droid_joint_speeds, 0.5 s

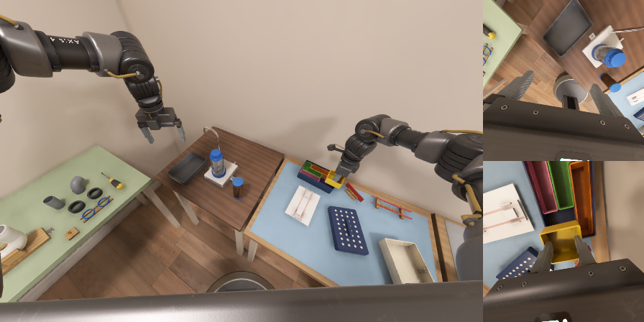R joints 80 48 -99 70 -72 -1 61, 554 -464 93, 0 0 -100, 78 -62 0, 42. L joints 118 23 -128 84 -66 28 148, 601 261 309, 0 0 -100, 0 -100 0, 110. Torso joints 784. Base. Camera 129 -3 714, 66 -2 -75, -4 -100 0

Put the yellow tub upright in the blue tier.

[-0.03, -0.09, 0.00, -0.11, 0.02, 0.01, -0.01, 0.59, 0.00, 0.00, 0.00, -0.01, 0.00, 0.00, 0.00, 0.00, 0.000, 0.000, 0.000, 0.000]
